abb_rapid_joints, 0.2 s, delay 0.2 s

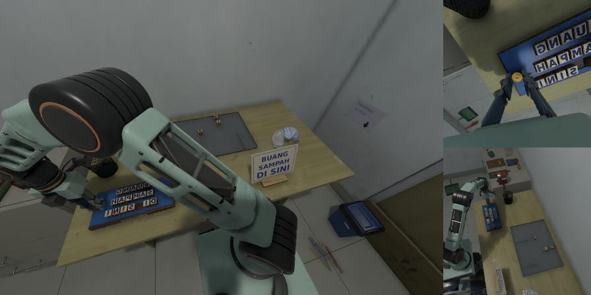R joints -52 42 14 81 -11 58 77, 310 507 54, 0 0 -100, -16 -99 0, 25. Torso joints 221. Base. Camera -5 113 604, 63 -18 -76, -28 -96 0
MoveAbsJ [-51.7,42.3,14.4,80.8,-11.0,58.1,77.4], vmax, fine, tool0;
g_MoveTo 24.9;
Set_torso [221.2];
Set_base [0.0,0.0,0.0];

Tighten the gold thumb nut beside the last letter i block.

MoveAbsJ [-59.8,41.7,2.0,80.7,-1.5,57.7,125.1], vmax, fine, tool0;
g_MoveTo 0.2;
Set_base [0.0,0.1,0.0];
